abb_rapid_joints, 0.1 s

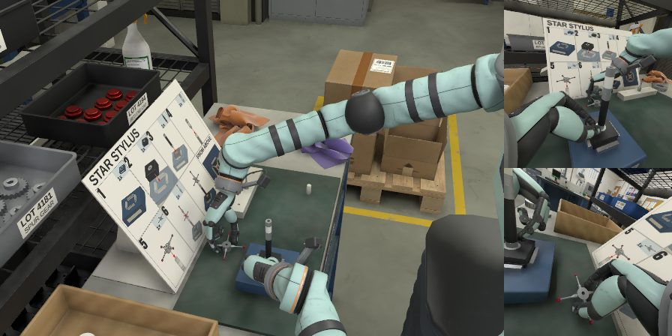R joints 63 21 -59 37 125 -64 -25, 566 -62 884, -28 20 -94, 57 82 0, 19, tips 13 17 104, 13 61 105, 5 36 63. L joints 33 37 -54 105 32 -42 101, 455 6 928, 1 -75 -67, -100 -1 0, 0, tips 15 -32 105, 14 -46 105, 5 -37 61. Torso joints 340. Base. Camera 284 649 1649, 24 -77 -59, -96 -28 -2
T_ROB_R: MoveAbsJ [62.6,21.5,-59.4,36.9,125.5,-64.3,-25.0], vmax, fine, tool0;
T_ROB_R: g_MoveTo 19.1;
T_ROB_R: Set_thumb [13.1,17.2,104.4];
T_ROB_R: Set_index [13.3,61.4,105.1];
T_ROB_R: Set_middle [4.8,36.4,62.8];
T_ROB_L: MoveAbsJ [33.0,36.8,-54.4,104.6,32.4,-41.9,101.4], vmax, fine, tool0;
T_ROB_L: g_MoveTo 0.0;
T_ROB_L: Set_thumb [14.9,-31.9,104.6];
T_ROB_L: Set_index [13.7,-46.1,104.8];
T_ROB_L: Set_middle [5.4,-37.0,61.3];
Set_torso [340.1];
Set_base [0.0,0.0,0.0];

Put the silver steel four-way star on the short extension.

T_ROB_R: MoveAbsJ [62.7,21.4,-59.4,36.6,125.5,-64.4,-25.1], vmax, fine, tool0;
T_ROB_R: g_MoveTo 12.4;
T_ROB_R: Set_thumb [13.1,22.2,104.4];
T_ROB_R: Set_index [12.8,57.3,105.0];
T_ROB_R: Set_middle [4.8,36.3,62.8];
T_ROB_L: MoveAbsJ [33.0,36.7,-54.5,104.3,32.3,-41.9,101.3], vmax, fine, tool0;
T_ROB_L: Set_thumb [13.1,-31.1,104.0];
T_ROB_L: Set_index [13.6,-47.3,105.4];
T_ROB_L: Set_middle [5.4,-37.0,60.6];
Set_base [0.1,0.2,0.0];
